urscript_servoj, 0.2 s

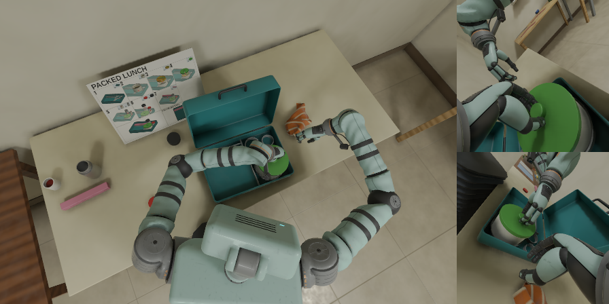R joints 67 71 -44 84 146 -96 -36, 541 -277 911, 0 0 -100, 0 100 0, 24, tips 13 21 105, 17 57 106, 3 58 105. L joints 77 13 -52 97 75 -94 55, 460 -152 888, 1 -1 -100, -53 85 -1, 21, tips 12 -23 104, 17 -58 105, 3 -55 105. Torso joints 172. Base. Camera 158 59 1823, 32 -2 -95, 6 -100 5
servoj([1.1743, 1.2314, -0.7637, 1.4685, 2.5403, -1.6766, -0.6220]) # right
rq_move(180) # right
set_thumb([0.013, 0.021, 0.105]) # right
set_index([0.017, 0.057, 0.106]) # right
set_middle([0.003, 0.058, 0.105]) # right
servoj([1.3526, 0.2309, -0.9058, 1.6862, 1.3144, -1.6367, 0.9639]) # left
rq_move(188) # left
set_thumb([0.012, -0.023, 0.104]) # left
set_index([0.017, -0.058, 0.105]) # left
set_middle([0.003, -0.055, 0.105]) # left
set_torso([0.172])
set_base([0.000, 0.000, 0.0000])

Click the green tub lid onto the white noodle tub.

rq_move(178) # right
servoj([1.3452, 0.2304, -0.9098, 1.6853, 1.3051, -1.6297, 0.9596]) # left
rq_move(236) # left
set_thumb([0.014, -0.044, 0.097]) # left
set_index([0.017, -0.043, 0.100]) # left
set_middle([0.004, -0.048, 0.102]) # left
set_base([0.000, 0.000, 0.0002])
